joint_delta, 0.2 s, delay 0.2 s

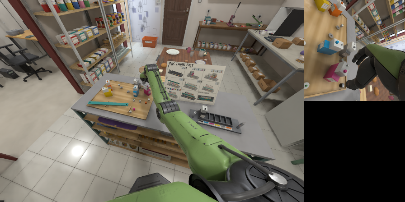R joints 57 -5 48 -63 -37, 771 -118 130, 20 -31 -93, 84 54 0, 58, tips 15 10 124, 24 83 125, 6 84 125, -10 41 66. Torso joints 750. Base. Camera 127 -16 643, 65 -14 -75, -21 -98 0

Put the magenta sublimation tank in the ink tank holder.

R505492473528466499i500500500m500500500r500500500
